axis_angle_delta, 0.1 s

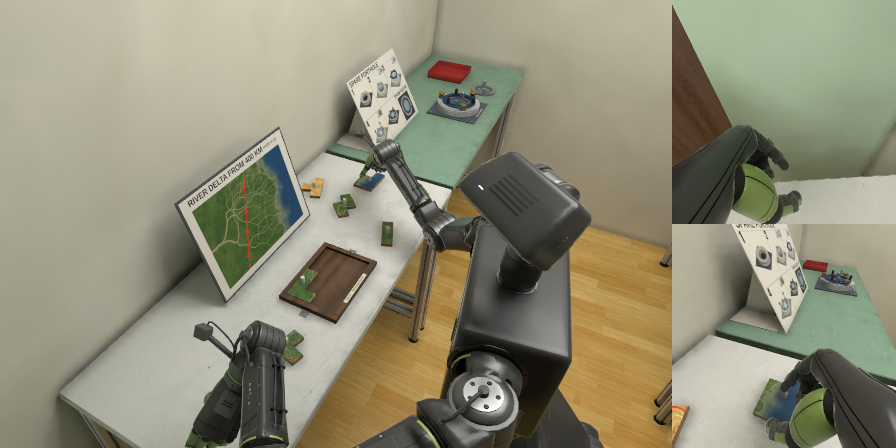R 491 -697 84, 51 -8 -86, -16 -99 0, 21, tips 15 22 124, 15 72 126, 6 43 74, -10 40 66, -22 39 59. L 512 307 122, 50 6 -87, 13 -99 1, 16, tips 15 -25 125, 15 -68 126, 6 -43 75, -10 -40 66, -21 -39 59. Base. Camera 120 633 983, 26 -73 -64, -94 -34 0

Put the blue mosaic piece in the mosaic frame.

right position: 0.0 -3.5 -1.7; rotation: -0.42 -0.18 -0.89 1.0; thumb: 0.0 0.0 0.0; middle: 0.0 0.0 0.0; ring: 0.0 0.0 0.0; little: 0.0 0.0 0.0
left position: 0.0 0.0 0.0; rotation: -0.78 0.57 0.24 0.1; gripper: 1.5; thumb: 0.0 0.0 0.0; index: 0.0 0.0 0.0; middle: 0.0 0.0 0.0; ring: 0.0 0.0 0.0; little: 0.0 0.0 0.0
base: 0.0 0.0 0.0
